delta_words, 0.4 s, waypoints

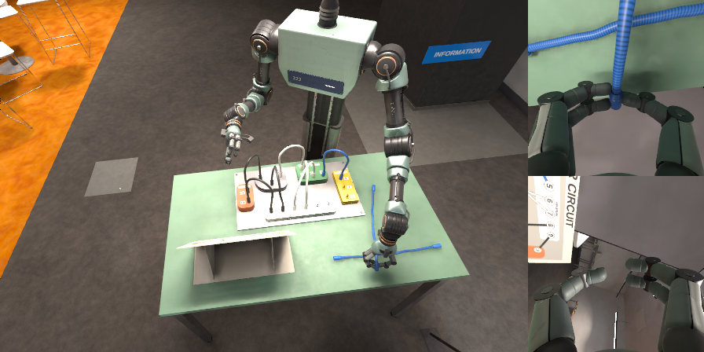R -151 767 691, 0 1 -100, 40 -92 -1, 23, tips 0 -20 129, 12 19 131, -12 20 131. L 401 1137 426, -9 95 -29, 98 4 -18, 10, tips 0 14 129, 12 -12 130, -12 -13 131. Base. Camera 1188, -3 78 62, 100 4 0

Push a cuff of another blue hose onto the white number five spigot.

R right 0 tipaway 0t500500500i500500500m500500500 L left 3 up 5 away 2 tipaway 2 cw 1 tipleft 1 close 10t500487493i500511494m500512494 B500500500
